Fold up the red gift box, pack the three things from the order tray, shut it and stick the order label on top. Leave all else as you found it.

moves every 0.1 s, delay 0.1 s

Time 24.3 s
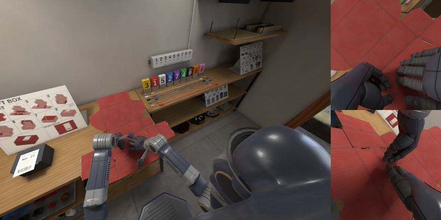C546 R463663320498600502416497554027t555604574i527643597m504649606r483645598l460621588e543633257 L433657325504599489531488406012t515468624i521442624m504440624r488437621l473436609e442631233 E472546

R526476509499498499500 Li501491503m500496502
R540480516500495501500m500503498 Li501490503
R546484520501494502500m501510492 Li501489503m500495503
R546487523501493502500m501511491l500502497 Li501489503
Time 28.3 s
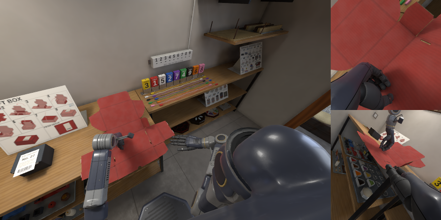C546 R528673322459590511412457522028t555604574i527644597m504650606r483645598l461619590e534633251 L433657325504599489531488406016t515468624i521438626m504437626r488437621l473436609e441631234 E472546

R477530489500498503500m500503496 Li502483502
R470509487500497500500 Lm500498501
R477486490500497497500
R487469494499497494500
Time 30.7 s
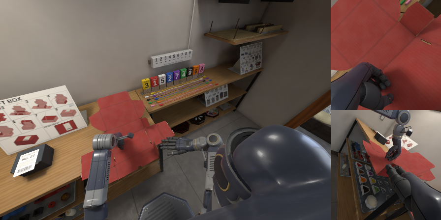C546 R514658314466594506408466517028t555604574i526644596m505650607r483645598l461621588e536630239 L433657325504599489531488406016t515468624i521438625m505437625r488437621l473436609e441631233 E472546

hold
Rl500499500 Lm499501500
hold
hold
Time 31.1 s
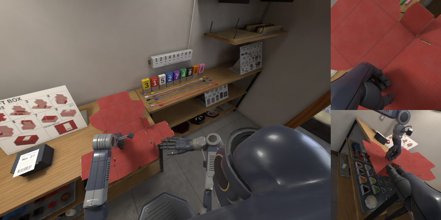C546 R514659315466594506408466517028t555604574i526644596m505650607r483645598l461618591e536630239 L433657325504599489531488406015t515468624i521438625m504438625r488437621l473436609e441631233 E472546

R515515507501502505500l499504495
R532530514502505509500
R537536517502507511500
R533538517503507511500
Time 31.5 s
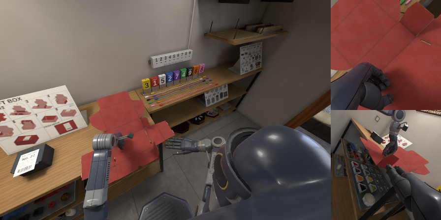C546 R524669319456589511413455522028t555604574i526644596m505650607r483645598l461620589e534632246 L433657325504599489531488406015t515468624i521438625m504438625r488437621l473436609e441631233 E472546

R520540516503505510500
R505539516502504509500
R492529522502503506500
R485515528501502503500
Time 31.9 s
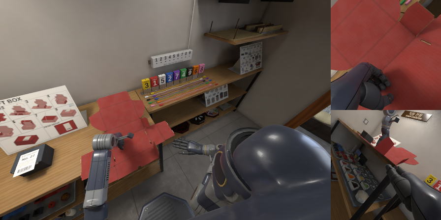C546 R527684327445581518422442525028t555604574i526644596m505650607r483645598l461621588e535634259 L433657325504599489531488406015t515468624i521438625m504438625r488437621l473436609e441631233 E472546

R486496525
R490479518500500500500
R491467512500498499500
R491462508500496497500
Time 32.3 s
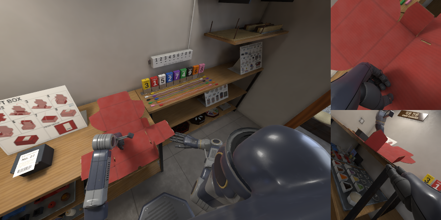C546 R523677336444581517422442524028t555604574i527644596m505650607r483645598l461621588e536634261 L433657325504599489531488406015t515468624i521438625m504438625r488437621l473436609e441631233 E472546

R488460506499494496500
R484459505499493496500m500504494
R479461501499493496500m500505494
R476464495499493496500i499500500m500505493
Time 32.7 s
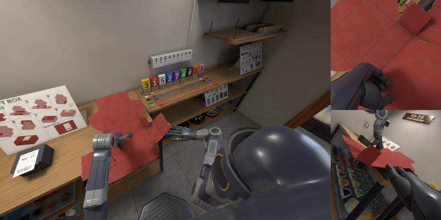C546 R516660337448585511417447517028t555604574i527643597m504650607r483645598l461621588e536634262 L433657325504599490531489406016t515468624i521436626m504438625r488437621l473436609e441631233 E472546

R471469490499494496500i499500500m500505493 Li501485502
R466475486499495496500m500505492 Li501486502
R463481484499496497500m501505492
R461486484499495497500m501505491 Li501488502
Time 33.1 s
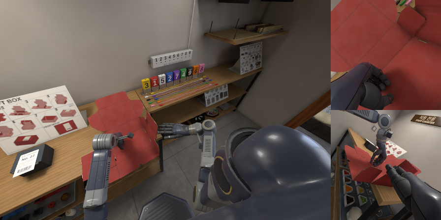C546 R503649332453588506412453511028t555604574i529643597m503651606r483645598l461621588e537634258 L433657325504599490531489405016t515468624i521435626m504438625r488437621l473436609e441631233 E472546

R460494485500495496500i496501500m502505491
R459501486500495495500m503503493 Li501490502
R461506488499495494500i495502498m504502495 Li501491502
R469506491499496495500i494500500m504501497 Li501492501
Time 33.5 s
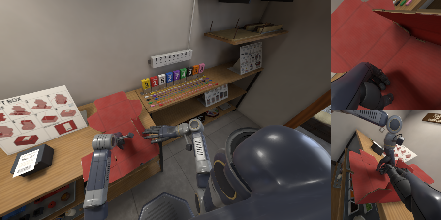C546 R484649325461592501408461503029t555604574i530640601m503656596r483645598l460621588e539634255 L433656325504599490531489405018t515468624i521433627m504438625r488437621l473436609e441631233 E472546

R495498498500500499500m504500499 Li501494501
R522488506500505502500i493504495m503500501 L499512496496500500500i501496501
R534481508500508503500i494505494m503499502 L500511495i500497501
R533478506500509502500i495505493m504498504 Li500497501
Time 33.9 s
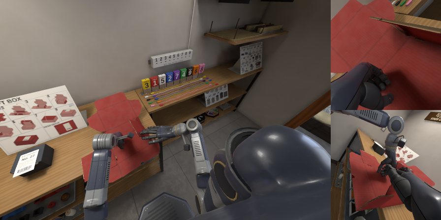C546 R491644326459591504409458507029t555604574i524640601m504656595r483645598l460621588e539633254 L433656325504599490531489405017t515468624i522434626m504438625r488437621l473436609e441631233 E472546

R519474500499511499500i498506493m503498504 Li500498501
R504471495498513496500i503503496m501499503l500499500 Li500499501
R495470492498514494500i505503496m500499503
R492472492499514494500i504501499m499497505 Li499500500
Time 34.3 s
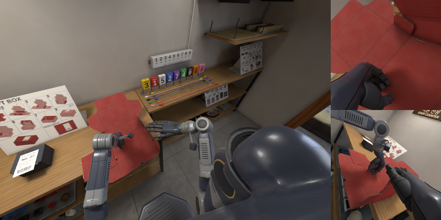C546 R495632325464593510411463525031t555604574i525644596m507655599r483645598l461619590e539633252 L433656325504599490531489405017t515468624i522434627m504438625r488437621l473436609e441631233 E472546

R494483495500509496500i502499501m498499503l499504495 Li499501500
R498494498500503499500 Li499502500
Ri500499501 Li500503500
Rm499501499 Li500503499
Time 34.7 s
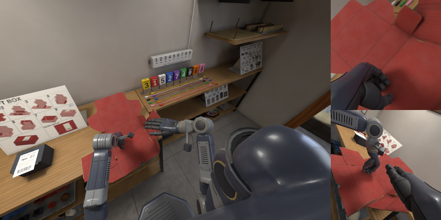C546 R494627324468594512412466533030t555604574i527643597m505654602r483645598l461620589e540633251 L433656325504599490531489405017t515468624i521435626m504438625r488437621l473436609e441631233 E472546

Rm499502498 Li500503499
Li500504499
R500500498
Li500505499
R499500498 Li499506499
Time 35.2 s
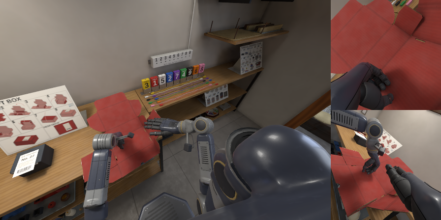C546 R494628324468594512412466532030t555604574i527644596m504654601r483645598l460620588e540633251 L433657325504599490531489405017t515468624i521435626m504438625r488437621l473436609e442631233 E472546

hold
Li499507499
R500499499
Rt503498501i500498502l500500499 Lm501499500
Rt519481512i498490511m500494506r500498502 Li500502500
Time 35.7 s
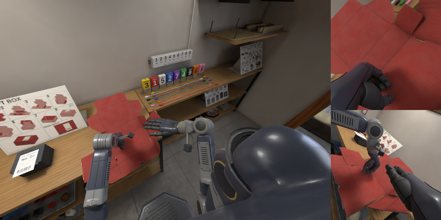C546 R494628323468594512412465532030t556604574i527644597m504654601r483645598l460621588e540633250 L433657325504599490531489405014t515468624i521440625m504439625r488437621l473436609e442631233 E472546

Rt521453530i497482517m500479516r501489510l501500500
Rt500424544i495468523m500463520r503482515l505496505 Li500501500
Rt457410539i496475516m500462515r504468520l509489510
Rt446429521m500477507l509487510
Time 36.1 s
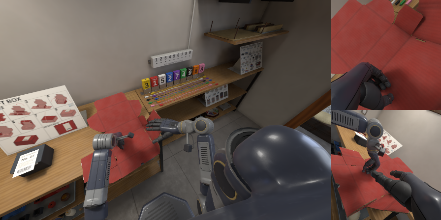C546 R494627323468594512412465532060t572546612i523619618m504625621r485631610l464617593e540633250 L433657325504599490531489406015t515468624i521440625m504438625r488437621l473436609e442631233 E472546

Rt458460505i499491504m500488502r502483507 Li501500500
Rt480481497i500495502r501493502l503496503
Rt494492498 Lm499500500
R498500500500501499500t493502500i500496501m500497500r500496501l501499501 Li500500501
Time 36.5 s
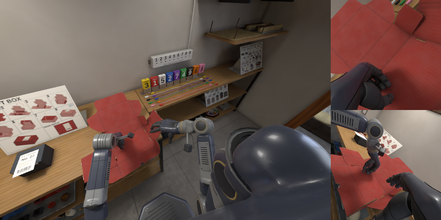C546 R494628323468594512412465532096t520490624i521606624m504607625r487608621l472603603e540633250 L433657325504599489531489406015t515468624i521439625m504438625r488437621l473436609e442631233 E472546

R483500505497507496500t495513501i500491501m500489500r500488500l501492504 Lm499500501
R464499511494514492500t496515501i500489500m500487500r500487500 Li500499501
R453499514492518489500t499512500m500488500r500488500l500492504
R450499515492520488500t500503499i500492499m500494500r500495500l500493503 Li500499500m501500500
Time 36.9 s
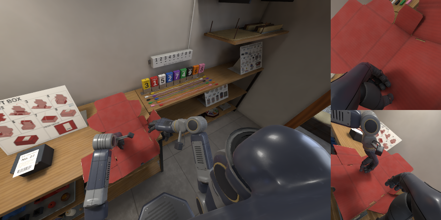C546 R482628328480598508416478550074t515503625i521592625m504594625r487594621l472595607e539634261 L433657325504599489531489406015t515468624i521439625m503438625r488437621l473436609e441631233 E472546

R450498515493520489500t500503500i500496500m500495500r500495500l500494502 Lm501500500
R451499515494520489500t500502500i500499500m500499500r500495500e470490552
R457509514495517491500t500509500i500498500m500498500 Li499498501
R466522514496513493500t500501500i500499500
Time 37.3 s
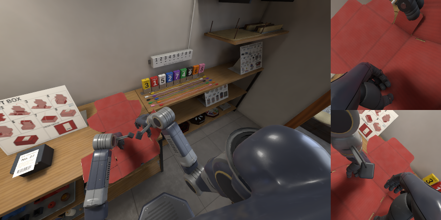C546 R464628334496600502430496571068t515506625i521589625m504590625r487589621l473589609e528630281 L433657325504599489531489406014t515468624i521439625m504439625r488437621l473436609e442631233 E472546

R477535511497507496500t500507500i500495500m500497500
R488543509499503499500t500497500i500499500 Li500497501
R496545506
R499540503
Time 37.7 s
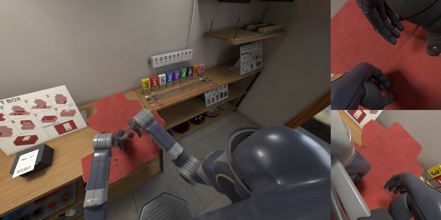C546 R456646339501600498437502578063t515509625i521586625m504587625r487587622l472589609e528630280 L433657325504599489531489405015t515468624i521439625m504438625r488437621l473436609e442631233 E472546

R500533501 Lm499499500
R500526500
R500520499 Li500497502
R500516499 L499508495
